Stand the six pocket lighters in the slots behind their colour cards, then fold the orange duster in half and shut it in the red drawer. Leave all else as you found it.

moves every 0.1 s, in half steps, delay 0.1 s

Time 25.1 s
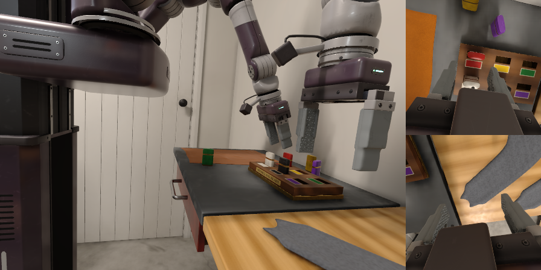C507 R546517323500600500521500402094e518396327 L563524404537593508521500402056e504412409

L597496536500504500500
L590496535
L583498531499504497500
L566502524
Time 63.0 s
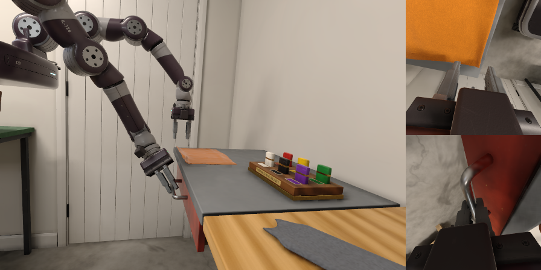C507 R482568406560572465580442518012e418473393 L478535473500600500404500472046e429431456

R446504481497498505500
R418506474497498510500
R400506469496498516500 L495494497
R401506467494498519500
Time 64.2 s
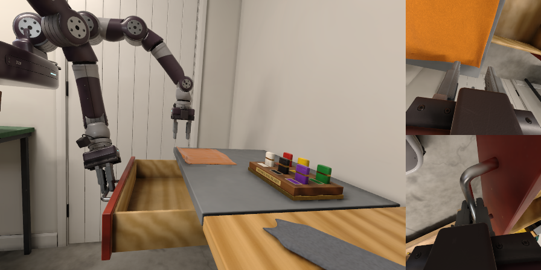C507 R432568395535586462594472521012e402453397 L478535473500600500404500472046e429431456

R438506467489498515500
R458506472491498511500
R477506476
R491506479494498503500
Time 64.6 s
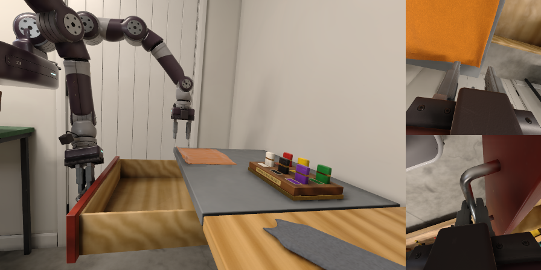C507 R418568392525588459596482522012e397451399 L478535473500600500404500472046e429431456

hold
hold
R497506480495498502518
hold
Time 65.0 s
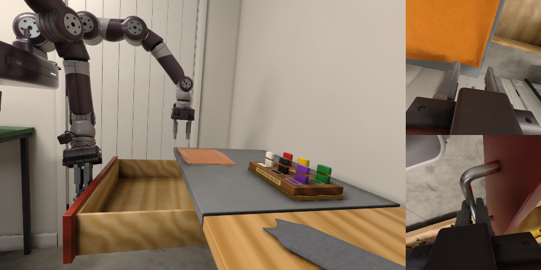C507 R418568391525587458596484522017e397451399 L478535473500600500404500472046e429431456

hold
hold
R497484501
R498462499
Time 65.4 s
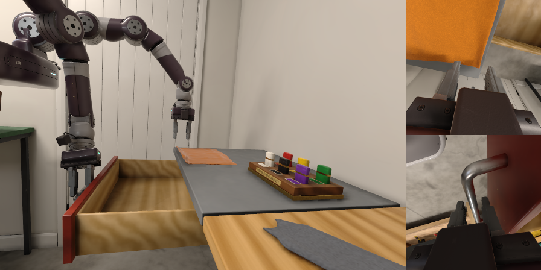C507 R418569389524587457596485523030e397452399 L478535472500600500404500472046e429431456

R499434497
R499408497
R508398502502500501500
R527400509503500502500
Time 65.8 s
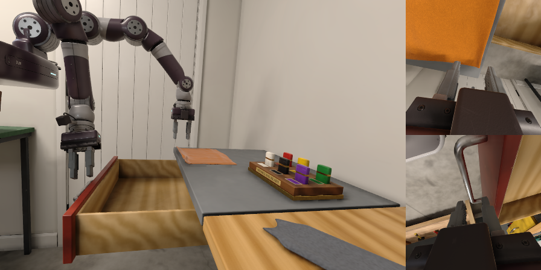C507 R418553390524587458596484523030e396439397 L478535472500600500404500472046e429431456

R555420517507500504516
R583454528512500507500e552462472
R599478533516498509500e564486476
R604488536517498510500e568496481
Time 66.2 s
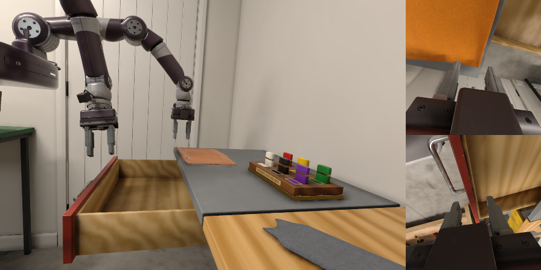C507 R431539395520591465597487523046e403424392 L478535472500600500404500472046e429432456

R603490537517498510500e568504486
R603492537518498508500e567510487
R603492537518496508500e564516488
R605490538518496508500e562524487 Le502504501
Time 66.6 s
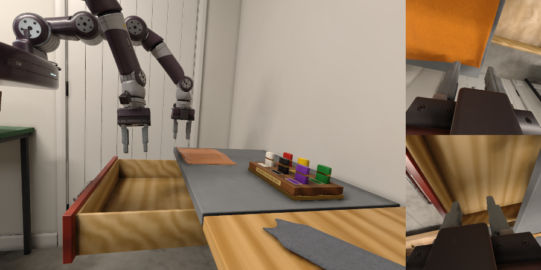C507 R454537403513597477597492523046e418424388 L478535473500600500404500472046e429431456

R605490538519496511500e561532489
R603490537519496511500e560542488 Le502504501
R599494535518496508500 L497504496
R596494533518496508500 L498510495
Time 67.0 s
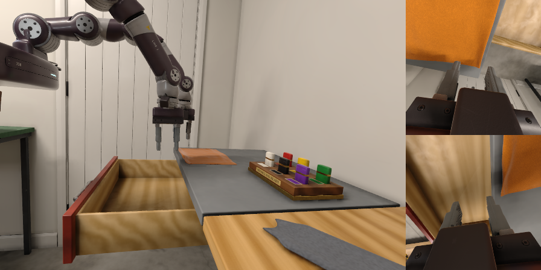C507 R476536412505599491597498525046e431431386 L479535473500600500404500472046e429431456

R575502526514496508500 L497514494
R544514516510498503500e531550499 L498512495
R518518508e520526502 L498508495
R503508502503500499500e511512501
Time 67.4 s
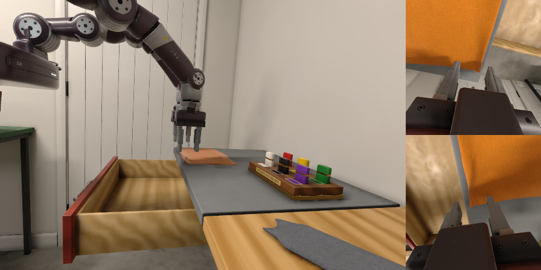C507 R490537417500600499596501526046e440443385 L479538472500600500404500472046e430433456

R498500499e503506499
Re503506499
hold
hold
R503512499 L499512493
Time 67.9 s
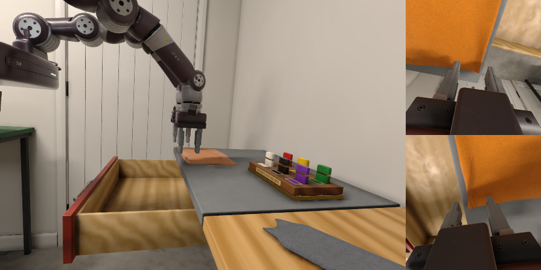C507 R491538417500600500596500526046e441444385 L479539471500600500404500472046e430434456

R505526498 L500526488
R504532497 L499532490
R499530497 L499528497
R497522498 L497522498
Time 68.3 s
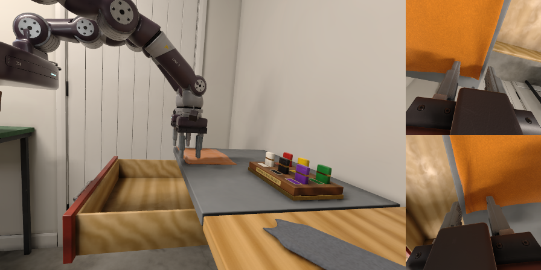C507 R492543417500600500596500527046e442450385 L479544470500600500404500472046e430438455

R497514498501500498491 L497512498500500500491
R498506499500496500500 L498504499500502500500
R498504499500494500482 L497504498500504500491
R497504498 L497504498
